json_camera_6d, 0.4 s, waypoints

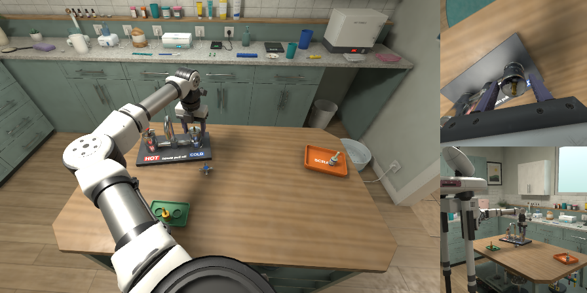R -103 -61 778, 1 69 72, 97 17 -17, 63. Base. Head -4 46. Camera 1460, 0 -70 -72
{"arm": {"position": [-0.103, -0.061, 0.778], "rotation": [0.243, -0.700, 0.672, 0.970, 0.171, -0.173], "gripper": 0.063}, "base": [0.000, 0.000, 0.000], "head": [-0.078, 0.798]}

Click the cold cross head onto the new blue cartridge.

{"arm": {"position": [-0.103, -0.079, 0.758], "rotation": [0.239, -0.701, 0.672, 0.971, 0.168, -0.170], "gripper": 0.063}, "base": [0.000, 0.000, 0.000], "head": [-0.078, 0.798]}
